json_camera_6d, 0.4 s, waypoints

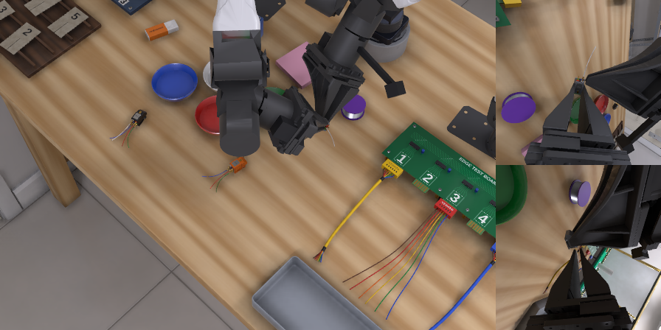R 118 -69 1173, 82 34 46, 54 -73 -42, 7. L 128 -80 1196, -45 79 42, -80 -14 -58, 13. Camera 1051, -1 -51 -86
{"right": {"position": [0.118, -0.069, 1.173], "rotation": [-0.189, -0.592, 0.784, 0.539, -0.730, -0.421], "gripper": 0.007}, "left": {"position": [0.128, -0.080, 1.196], "rotation": [0.399, 0.599, -0.694, -0.802, -0.139, -0.581], "gripper": 0.013}}

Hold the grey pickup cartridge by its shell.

{"right": {"position": [0.096, -0.068, 1.143], "rotation": [-0.192, -0.589, 0.785, 0.539, -0.731, -0.417], "gripper": 0.007}, "left": {"position": [0.131, -0.079, 1.197], "rotation": [0.428, 0.598, -0.677, -0.795, -0.107, -0.597], "gripper": 0.010}}
